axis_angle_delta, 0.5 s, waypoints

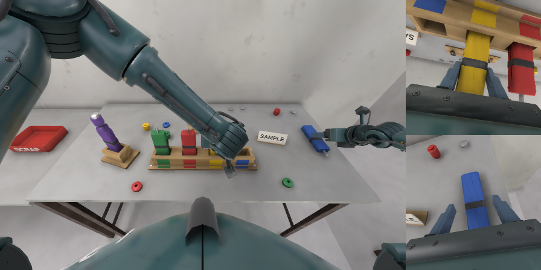R 549 -515 62, 71 0 -71, -1 -100 0, 74. L 455 -52 139, 70 0 -71, 1 100 0, 49. Base. Head 0 45. Camera 111 0 502, 71 0 -71, 0 -100 0

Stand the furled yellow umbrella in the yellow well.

right position: 0.0 0.0 0.0
left position: 0.0 -0.1 -2.0; rotation: -0.80 0.50 0.32 0.2; gripper: 4.0
base: 0.0 0.0 0.0
